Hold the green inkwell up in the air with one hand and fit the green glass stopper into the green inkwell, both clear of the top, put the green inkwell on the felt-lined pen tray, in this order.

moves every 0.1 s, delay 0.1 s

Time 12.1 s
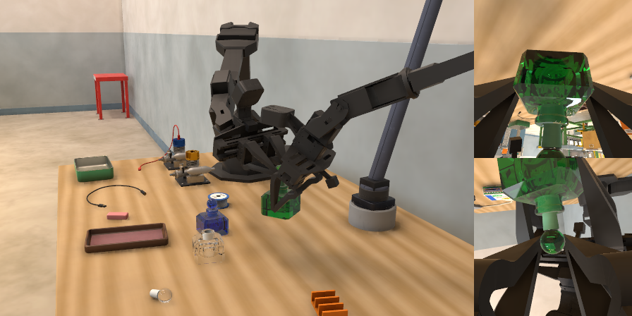C516 R522563442552534422583501556020 L517576445454584529446499416055

R501500500 L498477502
R502503500 L497475503
R502505501 L496474504
R502506501500500500500 L495472504504500506500
R502510502501499500500 L494472505
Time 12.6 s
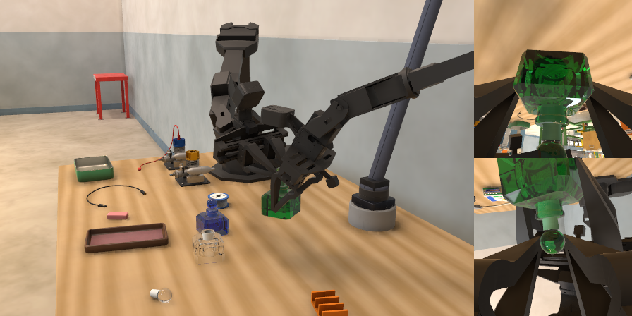C516 R522565442552534422583501556020 L517576445454584528446499416055

R502517503503499501500 L494472505504500507500
R502522504504499501500 L493470505
R502526504505499501500 L492469505505500508500
R502530505506499501500
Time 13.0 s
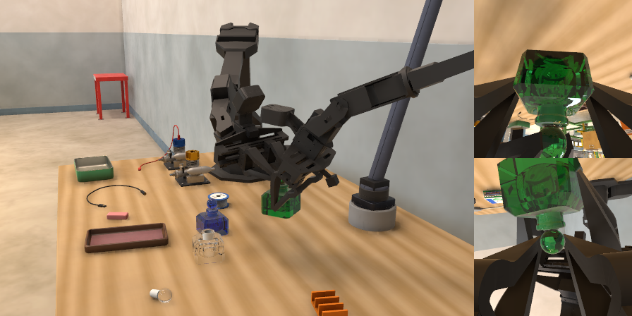C516 R522566442552535422583501556020 L517576445454584528446499416055

R502533505507499501500
R502534506
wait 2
R501515503504499502500 L494473504504500506500
R501497501500499502500 L496477503503500505500
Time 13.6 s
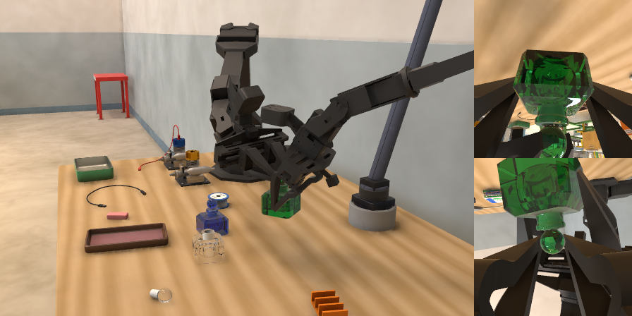C516 R522566442552534422583501556020 L517576445454584528446499416055

R500477499496499502500 L498482502502501503500
R499459496492499502500 L499485500501501502500
R499455496491499502500 L499486500
L498486500501500502500
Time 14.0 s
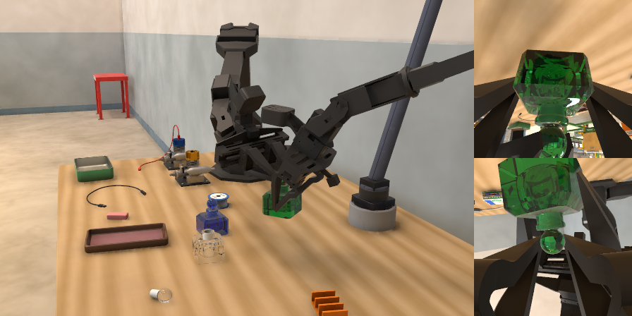C516 R522566442553536423582501557020 L518576445455585528446499416055

hold
R499456497490500500500
hold
L499488501502500502500
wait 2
R499457497490500500514
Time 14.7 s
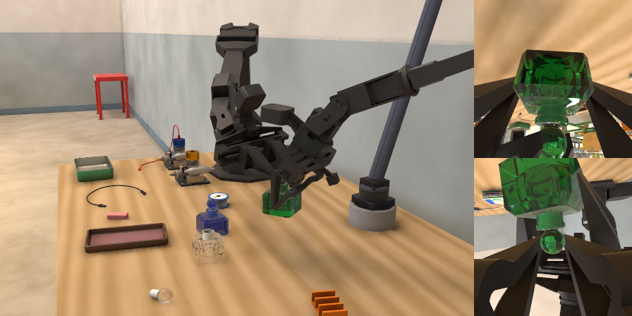C516 R522566442553536423582502557020 L517576444455585528446499416055

hold
hold
hold
hold
